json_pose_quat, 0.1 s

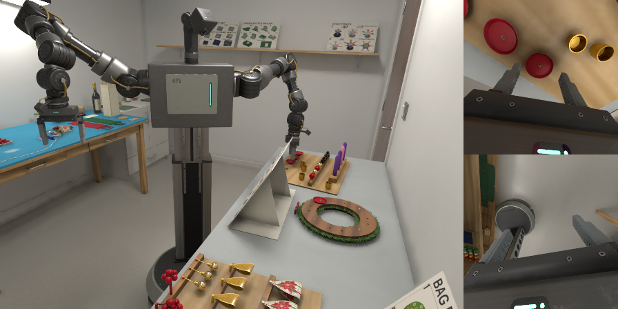R 344 -452 314, 0 0 -100, 0 -100 0, 110. L -104 570 65, 0 0 -100, 98 -19 0, 70. Base. Camera 1397 -43 645, -92 16 -35, 16 99 3
{"right": {"position": [0.344, -0.452, 0.314], "rotation": [0.001, -1.000, 0.000, 0.000], "gripper": 0.110}, "left": {"position": [-0.104, 0.570, 0.065], "rotation": [0.000, -0.772, -0.636, -0.001], "gripper": 0.070}, "base": [0.000, 0.000, 0.000]}

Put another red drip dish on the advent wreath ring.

{"left": {"position": [-0.105, 0.571, 0.062], "rotation": [-0.001, -0.770, -0.638, 0.000]}}
